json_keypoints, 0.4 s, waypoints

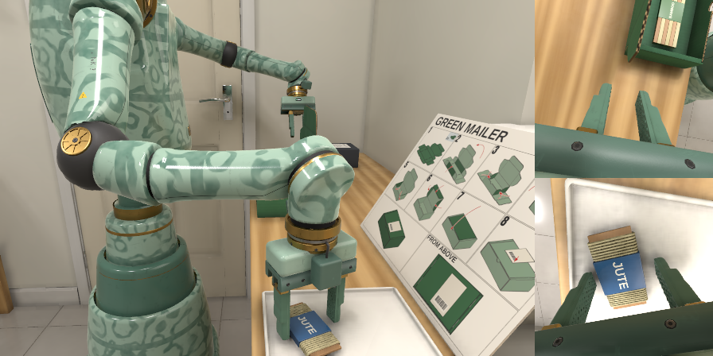R 316 -544 22, 0 0 -100, 97 24 0, 69. L 492 158 160, -6 -45 -89, -99 13 0, 30. Base. Camera 188 -922 346, 17 94 -29, 98 -18 0
{"right": {"points": [315.7, -544.4, 142.5, 273.0, -555.1, 22.3, 359.6, -533.6, 22.7]}, "left": {"points": [499.3, 212.2, 267.1, 467.2, 161.6, 160.2, 516.6, 155.1, 160.0]}, "base": [0.0, 0.0, 0.000]}

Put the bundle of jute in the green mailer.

{"right": {"points": [315.4, -544.0, 140.4, 273.1, -555.3, 20.1, 359.7, -533.9, 20.7]}, "left": {"points": [499.3, 212.5, 267.2, 467.1, 161.9, 160.3, 516.5, 155.3, 160.1]}}
